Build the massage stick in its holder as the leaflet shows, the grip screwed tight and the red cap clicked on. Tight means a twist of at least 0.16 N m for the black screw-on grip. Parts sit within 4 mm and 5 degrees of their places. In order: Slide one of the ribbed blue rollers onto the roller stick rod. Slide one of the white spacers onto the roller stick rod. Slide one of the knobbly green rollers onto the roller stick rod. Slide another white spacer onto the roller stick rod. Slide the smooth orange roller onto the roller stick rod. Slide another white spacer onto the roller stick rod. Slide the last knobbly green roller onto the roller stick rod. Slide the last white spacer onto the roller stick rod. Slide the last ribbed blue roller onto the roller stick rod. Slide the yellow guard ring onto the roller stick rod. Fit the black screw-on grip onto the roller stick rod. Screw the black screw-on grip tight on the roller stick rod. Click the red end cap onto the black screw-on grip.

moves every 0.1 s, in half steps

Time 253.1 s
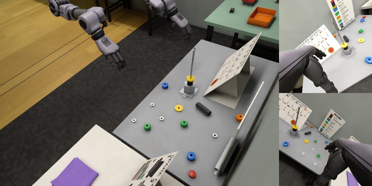C546 R455658457500600500579500438096t515488623i526605624m505606625r484606622l460602603e381616530 L546679532500600500421500562096t515512623i526395624m505394625r484394622l460398603e470605598

hold
Rm500498500
Rm500481499r501490501l500498501
Rm500456485r504458494l505476507
Rm500444462r505436467l511447495
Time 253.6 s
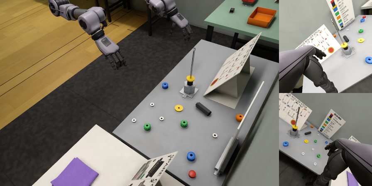C546 R455658457500600500579500438087t515488623i526605624m505574619r486580621l463589608e381616530 L546679532500600500421500562096t515512623i526395624m505394625r484394622l460398603e470604598

Ri500499500m500457456r504447447l512439468
Rm500480467r501475456l508459453
Rr500495477l502487464
Ri500501500m500498493r500499493l499501484
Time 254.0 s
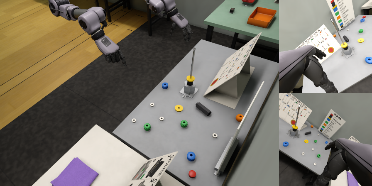C546 R455658457500600500579500438071t515488623i526604625m505543578r489539571l473537564e381616530 L546679532500600500421500562096t515512623i526395624m505394625r484394622l460398603e470604598

Ri500499500m500500495r500500494l500501494
R490494503504494500500t500503501i499492501r500501496l500500496
R475482511508486498500t500507501i499488501
R455466520512474499500t500510501i499488500
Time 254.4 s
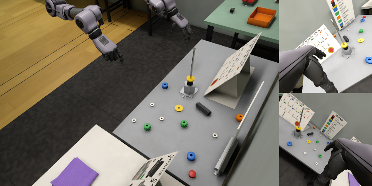C546 R452656458500600504583502444062t515492624i525595626m505543574r489540566l473537560e377615528 L546679532500600500421500562096t515512623i526395624m505394625r484394622l460398603e470604598

R438456531518464497500t500511500i499489500
R426446536524456497500t500511500i499489500
R416440542528450497500t500511500i499494500
R414436546530446498500t500507500i500494500
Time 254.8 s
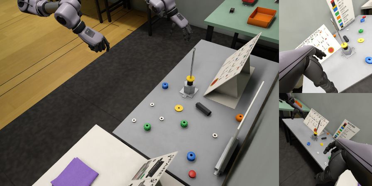C546 R435644467498598520597507475043t515506624i524584625m505544574r489540566l473537560e351603513 L546679532500600500421500562096t515512623i526395624m505394625r484394622l460398603e470605598

R414436546532446498500t500506500
R420438542530450496500t500505500
R428444538526456495500t500503500i500496500
R442454531522464497500t500510500i499489499m500500498r500500498l500501498
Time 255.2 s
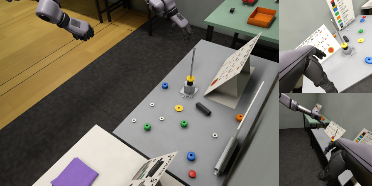C546 R419632477490593535599507512036t515511624i523580625m505543574r489540566l473537560e332570494 L546679532500600500421500562096t515512623i526395624m505394625r484394622l460398603e470604598

R459468522518474499500t500501500i500501500m500500501r500501500l500501500
R475480513512484499500i500503500m500500501r500500501
R490492505r500500501l500500501
Ri500502500
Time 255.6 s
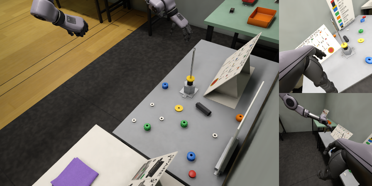C546 R414628479487591540598505522035t515512624i524580625m505543575r489540566l473538559e331558490 L546679532500600500421500562096t515512623i526395624m505394625r484394622l460398603e470604598

hold
hold
B500499503
B500496509
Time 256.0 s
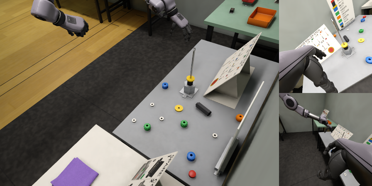C546 R415628479486590540597505522035t515512624i524580625m505544575r489540566l473538559e331559490 L546679533500600500421500561096t515512623i526395624m505394625r484394622l460398603e470605598

B500492518
B501488528
B501484538
B501481546
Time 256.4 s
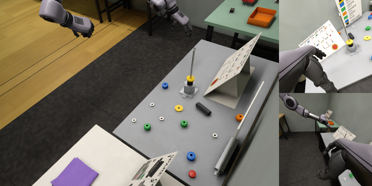C546 R424628475483590539595505531035t515512624i524580625m505544575r489540566l473538559e338559480 L549679541500600500416500554096t515512623i526395624m505394625r484394622l460398603e467605599

B502478553
B502475560
B502472567
B503470572
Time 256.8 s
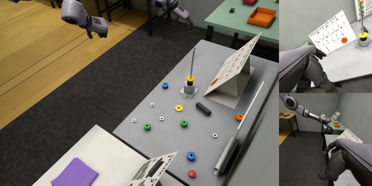C546 R441628471475590535587505548035t515512624i524580625m505544575r489540566l473538559e355559460 L552679559500600500407500537096t515512623i526395624m505394625r484394622l460398603e462605600

B503469575
B503467579
B503466580
B504467580
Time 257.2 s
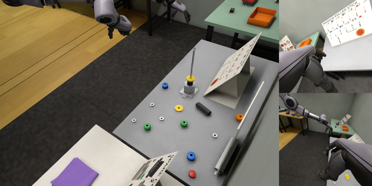C546 R465628470468590528573505568035t515512624i524580625m505544575r489540566l473538559e384559440 L552679582500600500401500514096t515512623i526395624m505394625r484394622l460398603e454605601

B504467580
R500500500 B503467580
B503468578
B503469574
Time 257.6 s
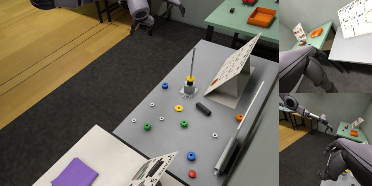C546 R488628475462590520555505583035t515512624i524580625m505544575r489540566l473538559e416559426 L546679605500600500401500490096t515512623i526395624m505394625r484394622l460398603e447605600

B503471569
B502474561
B501477555
B501480550
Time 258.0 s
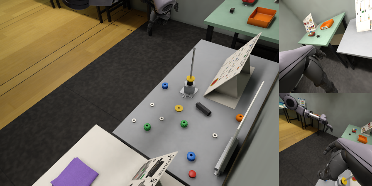C546 R505628482459590512539505592035t515512624i524580625m505544575r489540566l473538559e445559421 L538679620500600500404500472096t515512623i526395624m505394625r484394622l460398603e441605597

B501483541
B501487531
R500500500 B501490523
B500494514
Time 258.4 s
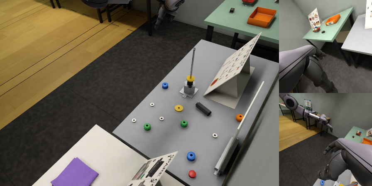C546 R513628487458590509531505595035t515512624i524580625m505544575r489540566l473538559e460559421 L534679627500600500407500464096t515512623i526395624m505394625r484394622l460398603e439605595

hold
hold
hold
hold
hold
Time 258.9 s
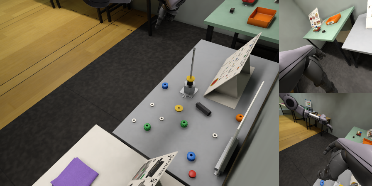C546 R513628487458590509531505595035t515512624i524580625m505544575r489540566l473538559e461558421 L533679628500600500407500463096t515512623i526395624m505394625r484394622l460398603e438605595

hold
R500504500 L500504500
R500512500e500512500 L500512500e500512500
R500518500e502516500 L500518502e500522500
R500524500e502522498 L500524500e498528498
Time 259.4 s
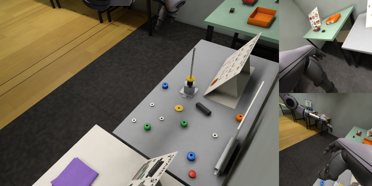C546 R513631487458590509531505595035t515512624i524580625m505544575r489540566l473538559e461561421 L533682628500600500407500463096t515512623i526395624m505394625r484394622l460398603e438607595

R500530500e500530500 L500530500e500532500
R500538500e500540500 L498540500e500538500
R500544500e498548502 L500544500e502540502
R500550500e496556504 L500548500e502540502
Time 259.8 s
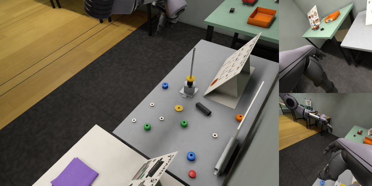C546 R513639487458590509531505595035t515512624i524580625m505544575r489540566l473538559e461569421 L533690628500600500407500463096t515512623i526395624m505394625r484394622l460398603e438614595

R500548502e496556504 L500548500e502540502
R500544500e498550502 L500546500e502540502
R500542500e500542500 L502542500e502540500
R500540500e500538500 L502538500e500542500
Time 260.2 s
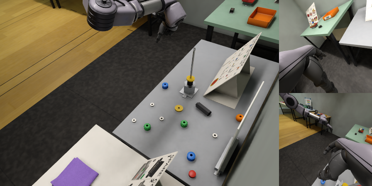C546 R513649487458590509531505595035t515512624i524580625m505544575r489540566l473538559e460580421 L533700628500600500407500463096t515512623i526395624m505394625r484394622l460398603e439623596

R500544500e500544500 L500542500e500542500
R500540500e500540500 L500542500e498542500
R500540500e500540500 L500540500e500540500
R502538500e500538500 L500538500e498540500
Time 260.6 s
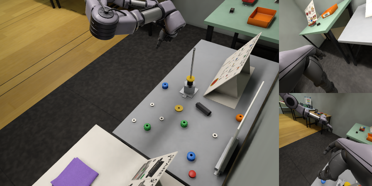C546 R513658487458590509531505595035t515512624i524580625m505544575r489540566l473538559e460589421 L533709628500600500407500463096t515512623i526395624m505394625r484394622l460398603e439632596

R500542500e500542500 L500542500e500540500
R500540500e500540500 L500540500e500542500
R500540500e502538498 L500538500e498542500
R500542500e500542500 L500542500e500542500
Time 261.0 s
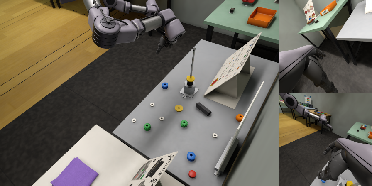C546 R513667487458590509531505595035t515512624i524580625m505544575r489540566l473538559e460598421 L533718628500600500407500463096t515512623i526395624m505394625r484394622l460398603e439641596

R500542500e500542500 L500542500e500542500
R500544500e500546500 L500544502e500542500
R500542500e500540500 L500542500e500542500
R500540500e500538500 L500540500e500542500
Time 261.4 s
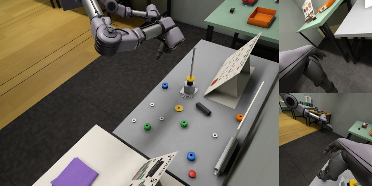C546 R513676487458590509531505595035t515512624i524580625m505544575r489540566l473538559e460608421 L533727628500600500407500463096t515512623i526395624m505394625r484394622l460398603e439650596

R500538500e502538500 L500538500e500542498
R500542500e500542500 L500542500e500540500
R500542500e500542500 L500542500e500540500
R500540500e500538500 L500540500e500542500
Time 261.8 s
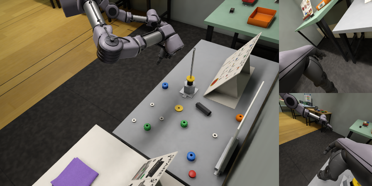C546 R513685487458590509531505595035t515512624i524580625m505544575r489540566l473538559e460617421 L533736628500600500407500463096t515512623i526395624m505394625r484394622l460398603e439659596

R500540500e500540500 L500540500e500542500
R500540500e500540500 L500540498e500542500
R500542500e500542500 L500542500e500540500
R500542500e500542500 L500542500e500540500
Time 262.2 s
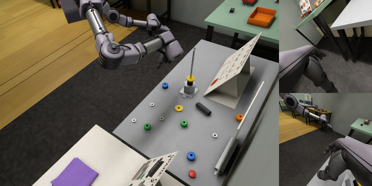C546 R513694487458590509531505595035t515512624i524580625m505544575r489540566l473538559e460625421 L533745628500600500407500463096t515512623i526395624m505394625r484394622l460398603e439668596

R500542500e500544500 L500542500e500542500
R500540500e500540500 L500540500e500542500
R500540500e502538500 L500540500e500542500
R500540500e500540500 L500540500e500542500
